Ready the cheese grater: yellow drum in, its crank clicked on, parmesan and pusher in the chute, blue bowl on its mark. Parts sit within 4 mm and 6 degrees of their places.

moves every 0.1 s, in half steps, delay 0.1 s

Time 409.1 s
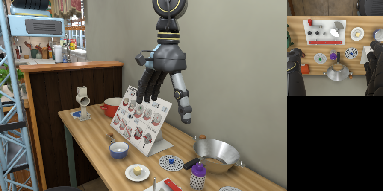C517 R515547380500600500446500584152t500408676i530590678m500590678r470590678e443391406

hold
Ri500503499r500503499
Ri500513494r500513494
Ri500520490r500520490
Ri500528483r500528483
Ri500521485r500521485
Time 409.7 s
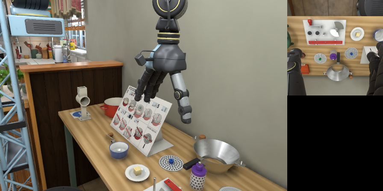C517 R515547380500600500446500584152t500408676i530606671m500590678r470606671e443391406

Ri500511491r500511491
Ri500505496r500505496
hold
Ri500507494r500507494
R495502513t500504500m500497500
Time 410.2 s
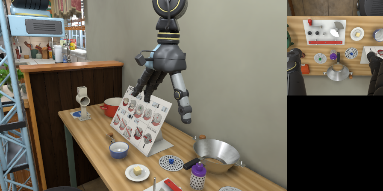C517 R515547380500600500446500584152t500407676i530620661m500590678r470620661e443391406

R488508532t500507500i500503497m500493500r500503497
R481512557t500510500m500490500
R477514579t500510499m500490499
R476508594t500510499m500490499
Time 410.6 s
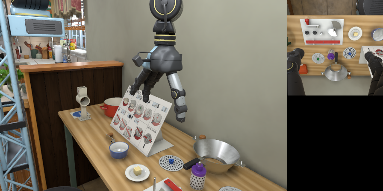C517 R512549386500600500446500584145t500414676i530624658m500583679r470624658e444389409

R477502602t500508500m500490500
R478498607t500507500m500490500
R479494609t500506500m500489500
R483488611t500507500m500489500
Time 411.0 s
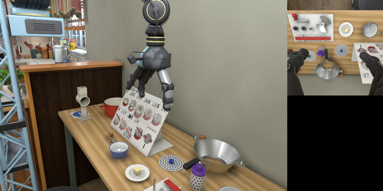C517 R507550408500600500446500584121t500425676i530625657m500570678r470625657e448382420

R485486610t500507500m500489500
R486484608499498502500t500508500m500489500
R484484607497494501500t500508500m500489500
R485484610493488502500t500509499m500489500
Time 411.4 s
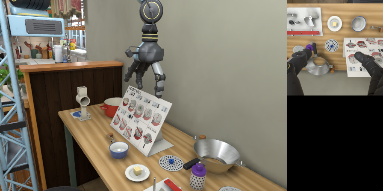C517 R504547431500600499446501584100t500432676i530625657m500556678r470625657e451375435

R484486612489484502500t500509499m500488500e515474593
R485486610484478503500t500509500m500489500e512480590
R483488603482474502500t500509500m500495500e513484592
R485492605482472502500t500509500m500496500e513490592
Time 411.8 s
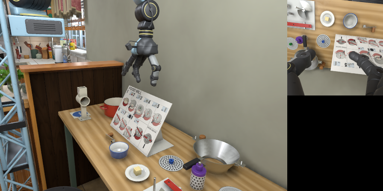C517 R500544455500600491436507577077t500442676i530625657m500542678r470625657e454369456

R483496609480472503500t500510500e515498587
R482498606480472503500t500511500e515506574
R484500601480472501500t500502500m500496499e515508574
R482504594482474502500t500510499i500496504m500482496r500496504
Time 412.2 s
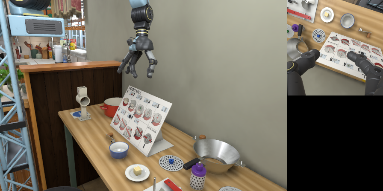C517 R497543477502597477421516560063t500453676i530625657m500539678r470625657e457368474

R482508596482474502500t500502500i500501500m500501500r500501500
R480510601480474501500t500501500m500503501
R478512605480472503500t500501500i500501499m500509502r500501499
R478516607480472503500t500502500
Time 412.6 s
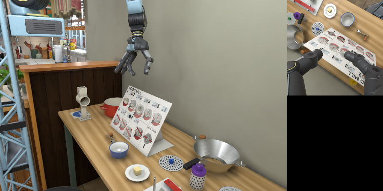C517 R493544498507593464411522540054t500458676i530624657m500534677r470624657e460371495

R476522606480470503500i500501499r500501499e511542604
R477526609478470501500e509548603
R476528606478470501500
R476532606480470501500
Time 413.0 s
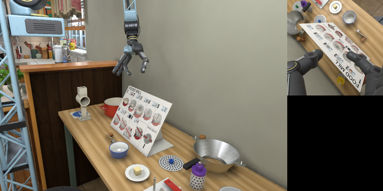C517 R488548521515587452404525516056t500459676i530623659m500538678r470623659e462379517

R476536604480470501500
R477540602478472501500
R479544599478472501500
R479550599480470501500e486582597
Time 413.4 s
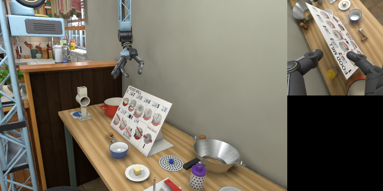C517 R483556543525579444403524490056t500459676i530623659m500538678r470623659e461393541

R480554595480470501500e481588593
R481558591480470501500e476592589
R485564588480468501500
R488570585480468501500
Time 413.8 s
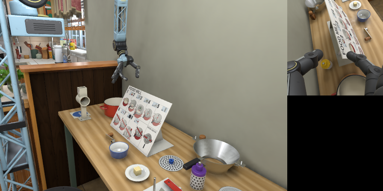C517 R479567564537570439408519466056t500459676i530623659m500538678r470623659e457412561

R495578577480470501500
R502586569480470501500
R515594552480468501500
R525598535480470501500e470616540
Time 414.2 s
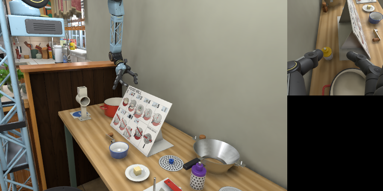C517 R478584581550561438418510444056t500459676i530623659m500538678r470623659e449435578

R536594511485474501500e487604519
R547586488491480501500
R550572474496486500500
R546554468498492499500
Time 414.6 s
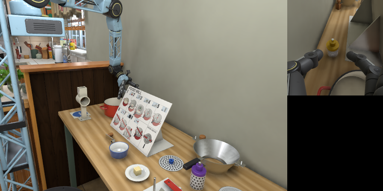C517 R486604585560554441429501429056t500459676i530623659m500538678r470623659e445459583

R539538470
R531526473
R517514483
R507504492
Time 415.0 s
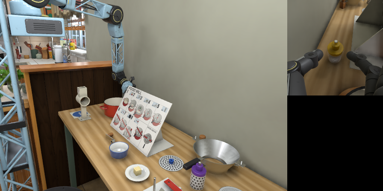C517 R494613579562553442432500427056t500459676i530623659m500538678r470623659e447467581

hold
hold
R511506487m500499500e512504490
R523516472t500504500m500495500
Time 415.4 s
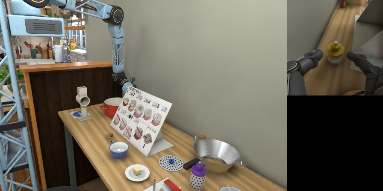C517 R495614578562553442432500427056t500459676i530623659m500538678r470623659e447467581

R531524467t500508500m500492500
R530524471t500511500m500490500
R524520477t500512500m500489500
R517514483t500512500m500489500
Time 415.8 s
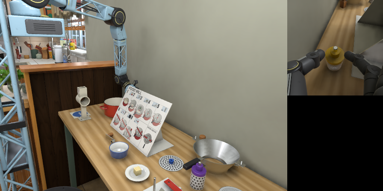C517 R501618572562553442432500427042t500465676i530623659m500531678r470623659e451471577

R510508491t500512500m500489500
Rt500503499i500501499m500495498r500501499
Rt500510496i500499501m500482493r500499501
Rt500520491i500495504m500466483r500495504
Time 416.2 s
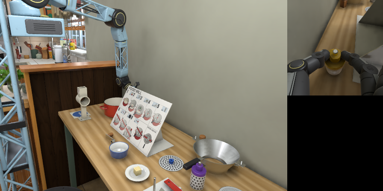C517 R503620570562553442432500427024t500475676i530623659m500523679r470623659e452473576

Rt500527487i500492506m500459478r500492506
Rt500526488i500491507m500461479r500491507
Rt500527488i500492506m500459478r500492506
Ri500492505r500492505
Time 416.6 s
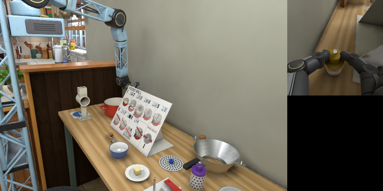C517 R503620570562553442432500427021t500477675i530615665m500520677r470615665e452473576

Ri500492505r500492505
Ri500493505r500493504
R500496500i500492505r500492505
R500480500i500496502
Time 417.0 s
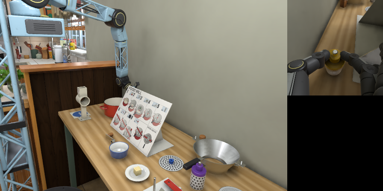C517 R503620570562553442432500427020t500477675i530606671m500520677r470606671e452473576

R499460502i500501499r500495502e506462500
R501436513i500500499r500498501e510438497
R501422526503500503500i500498501r500498500
R499408538510500508500i500496502r500497501
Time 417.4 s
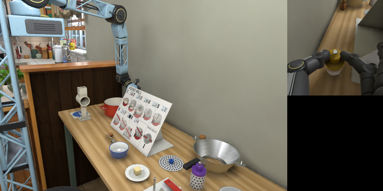C517 R503612571562553443432500427020t500477675i530603673m500520677r470599675e453465576

R495402543515500512500i500495502
R492400538520500514500i500497501r500497501e521374465
R491406531526500516500i500497501e528374448
R485410522527500519500i500497501e525372439
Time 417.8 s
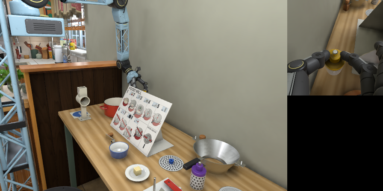C517 R502592580558564449433503426020t500477675i530597675m500520677r470596676e456440573

R476412513527500519500e518376434
R462416499529500519500
R448426479530500522500
R437442458532500523500
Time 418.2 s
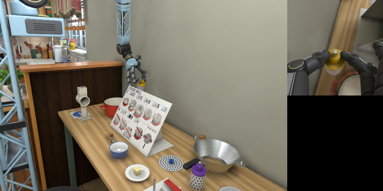C517 R496574583549580465432510427020t500477675i530595676m500520677r470594676e459413559

R429466440532500523500e512414409
R426490430530500522500e520440411
R428508429528500521500e529466417
R434518431527500520500e540488415
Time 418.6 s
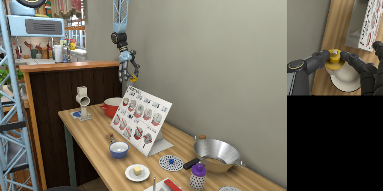C517 R481566572536592485431516430020t500477675i530594676m500520677r470594676e461394541

R442524438523500519500e550508412
R449526447520500516500e549520418
R454528451520498516500e551532414
R453530453520498514500
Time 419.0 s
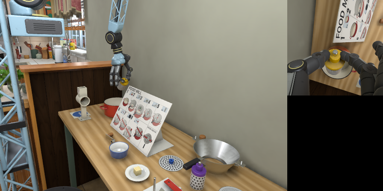C517 R468570560525597502429519433020t500477675i530594676m500520677r470594676e470394523

R455530454519500513500
R455532454519500513500
R456534456520500514500
R455538456520500514500
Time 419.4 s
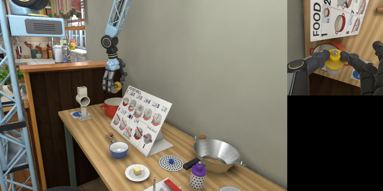C517 R458576550515598515427521435020t500477675i530594676m500520677r470594676e482405501

R453538453520498514500
R458536459519498511500
R463532467517500511500
R467528473516500510500e501576383
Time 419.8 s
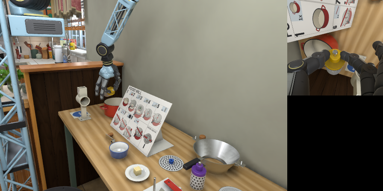C517 R449584541506596529425524438020t500477675i530594676m500520677r470594676e490423473

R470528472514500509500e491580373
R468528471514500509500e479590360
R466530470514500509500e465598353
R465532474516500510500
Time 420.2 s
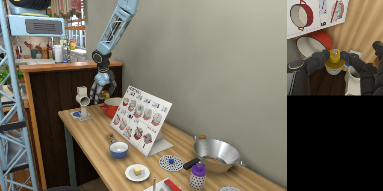C517 R441590536500592538424525440020t500477675i530594676m500520677r470594676e488441446

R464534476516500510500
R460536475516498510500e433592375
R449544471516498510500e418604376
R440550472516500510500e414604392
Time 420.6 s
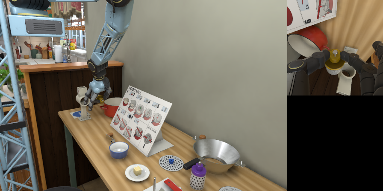C517 R433598531493587548422525442020t500477675i530594676m500520677r470594676e477461419

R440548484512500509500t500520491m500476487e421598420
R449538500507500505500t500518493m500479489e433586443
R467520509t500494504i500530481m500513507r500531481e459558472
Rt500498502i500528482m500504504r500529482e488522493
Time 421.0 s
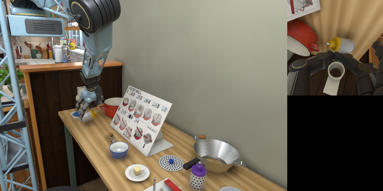C517 R421607527488582556421526445000t500487672i530594676m500504671r470594676e460482400

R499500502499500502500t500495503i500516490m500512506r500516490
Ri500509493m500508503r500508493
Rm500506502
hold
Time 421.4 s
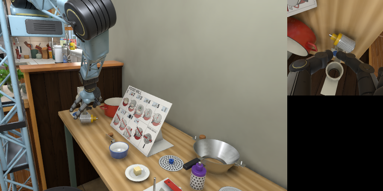C517 R420608528488582556421526445008t500483675i530621660m500514678r470620661e458485399

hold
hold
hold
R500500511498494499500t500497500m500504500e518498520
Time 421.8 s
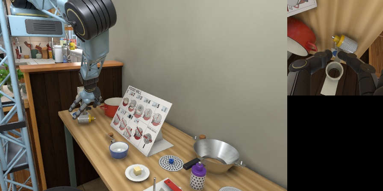C517 R420608528488582556421526445011t500482676i530625657m500516678r470624657e459485399

R498498523496486499500t500493500m500507500e543492546
R499498527494478498500t500490500m500510500e569474574
R499498527492472497500t500489500m500511500e584458601
R500498528491468497500t500488500m500511500e586452619
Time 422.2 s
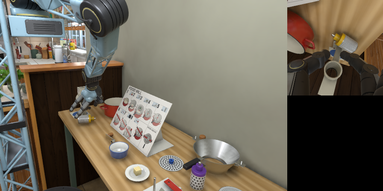C517 R419608532482584552429525435026t500474676i530625657m500524678r470624657e467482408

R502500530489466496500t500488500m500511500e580452623
R502502530488466498500t500490500m500510500e570454628
R500502530490466498500m500506500e562450634
R501504526491468497500e553448635
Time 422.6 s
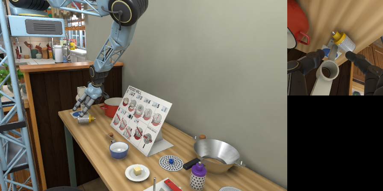C517 R419608538473588539448521417052t500462676i530625657m500537678r470624657e484472434

R502506524492472497500e542448641
R501506522492472497500e533446642
R503508520492474497500e523446645
R501510520492474499500e513450643
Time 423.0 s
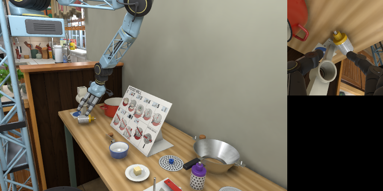C517 R419610543468591527468517407055t500460676i530625657m500538678r470624657e493461464

R502510518492474499500e502454646
R503512516492476497500e494454643
R503512514492476497500e484458641
R503510514492476497500e476458640
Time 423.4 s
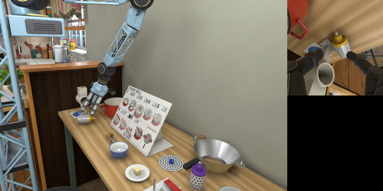C517 R420612546465592517486512402055t500460676i530625657m500538678r470624657e494452494

R504512512492478497500e468462638
R503514510492478497500e458472636
R503516510492478497500e449474637
R501516509492478497500e441476638
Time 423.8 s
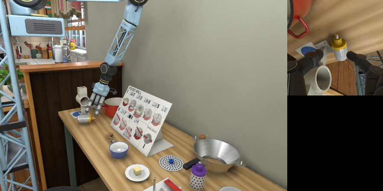C517 R421615548465593506503507400055t500460676i530625657m500538678r470624657e488445522

R503514510494478498500
R502518507494478498500
R500522504492478497500
R497526503492482497500
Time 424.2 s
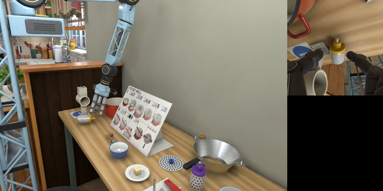C517 R421619550466594496519503402055t500460676i530625657m500538678r470624657e475442549

R495528502496488499500
R494522498
hold
hold
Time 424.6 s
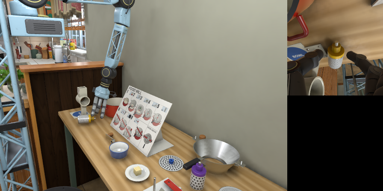C517 R420624550467594491526500403055t500460676i530625657m500538678r470624657e466445562

hold
R493518495t500501500m500499500
R489536490t500505500m500496500
R484546490t500508500m500492500
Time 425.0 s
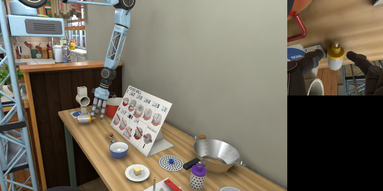C517 R419628549467594491526500403053t500461676i530625657m500537678r470624657e468450560

R483546494t500510500m500490500
R486538497t500511500m500489500
R491526497t500512500m500488500
R494514498t500512500m500489500
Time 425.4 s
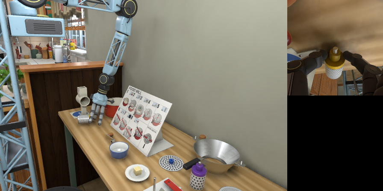C517 R416635548467594491526500403032t500471676i530625657m500526678r470624657e471458557

Rt500508498i500498501m500489497r500498502
Rt500516493i500495504m500474488r500496504
Rt500525488i500493506m500460478r500493506
Rt500527487i500492506m500459477r500492506
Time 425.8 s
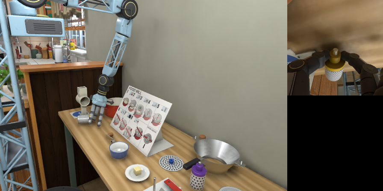C517 R416637548467594491526500403021t500476676i530621660m500521678r470622659e471460556

Rt500529486i500492506m500458477r500492506
Rt500528487i500492506r500492506
Ri500492505r500492505
Ri500492505r500492505
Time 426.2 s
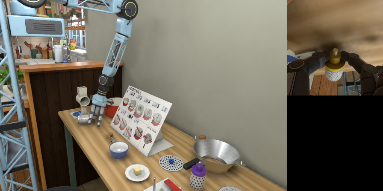C517 R416637548467594491526500403020t500477675i530612667m500521677r470612667e472460556

Ri500492505r500492505
R500496500i500492505r500492505
R500480500i500492505r500492505
R499462497498502499500i500494503r500492504
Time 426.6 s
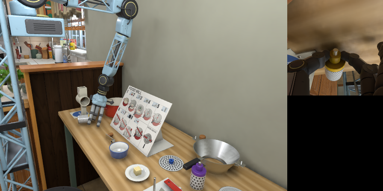C517 R416636548467594491526500403020t500477675i530602673m500521677r470602673e472460556

R497446486498510499500
R489440472500518500500
R490448464502522501500i500498500r500498501
R490460462502524501500
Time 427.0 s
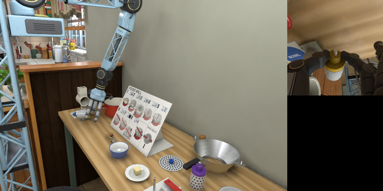C517 R414624544467594494517500401020t500477675i530597676m500521677r470596676e478452546

R490468469499524502500
R488470468499526502500
R490472464500526500500
R491472460502526501500
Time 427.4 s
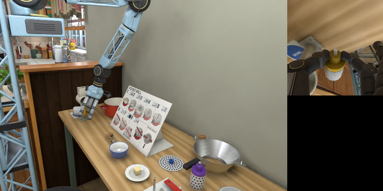C517 R412617537467594500498500400020t500477675i530595676m500521677r470595676e490452518

R492472459501528503500
R492472459501530503500
R494472457500530500500
R500472453500530500500
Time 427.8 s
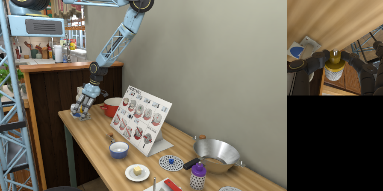C517 R411611529467594508477500403020t500477675i530595676m500521677r470595676e495455488

R505474453500532500500
R512476451500536500500
R522480457502536501500
R537488464502536501500
